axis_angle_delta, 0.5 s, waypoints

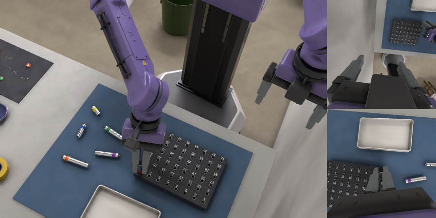R 630 104 54, 39 16 -91, 38 -92 0, 12. L 479 338 319, 0 0 -100, 0 -100 0, 94. Camera 954 304 912, -49 -23 -84, -51 86 6

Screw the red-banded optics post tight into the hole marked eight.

right position: 0.1 0.0 0.0; rotation: 0.00 0.00 -1.00 20.9; gripper: 2.3
left position: 0.1 0.0 0.0
